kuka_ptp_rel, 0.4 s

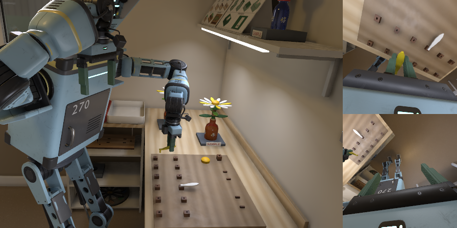R joints 128 46 -65 119 127 -116 85, 303 -205 519, 0 0 -100, 0 -100 0, 110. L joints 101 47 -106 120 78 -76 118, 382 202 147, -1 1 -100, 69 -73 -1, 19. Torso joints 485. Base. Camera 760 -807 733, -33 87 -36, 92 38 7

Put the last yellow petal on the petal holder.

R: PTP_REL {A1 0.13, A2 -0.07, A3 0.05, A4 -0.02, A5 0.08, A6 -0.04, A7 0.09}
L: PTP_REL {A1 4.49, A2 21.93, A3 1.73, A4 10.77, A5 2.99, A6 -4.38, A7 0.48}
L: GRIP(9.3)
